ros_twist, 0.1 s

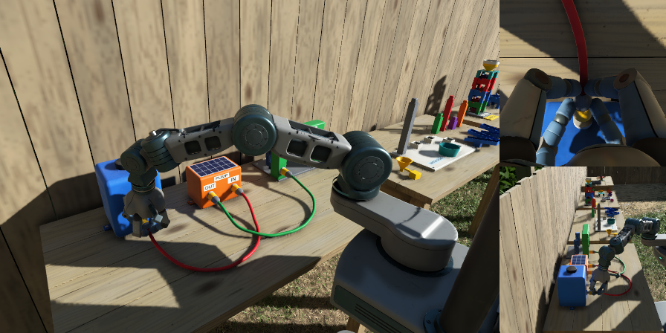R 670 328 56, 22 -5 -98, 81 56 15, 21, tips 0 -15 153, 15 0 153, 0 25 157, -25 0 157. Base. Camera -44 639 630, 62 -64 -45, -72 -70 1

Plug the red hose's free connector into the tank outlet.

twist: {linear: {x: 0.050, y: -0.018, z: 0.002}, angular: {x: 0.00, y: 0.00, z: 0.00}}
gripper: {position: 0.006}
thumb: {thumb_x: 0.000, thumb_y: 0.000, thumb_z: 0.000}
index: {index_x: 0.000, index_y: 0.000, index_z: 0.000}
middle: {middle_x: 0.000, middle_y: 0.000, middle_z: 0.000}
ring: {ring_x: 0.000, ring_y: 0.000, ring_z: 0.000}
cmd_vel: {linear: {x: 0.000, y: 0.000}, angular: {z: 0.00}}
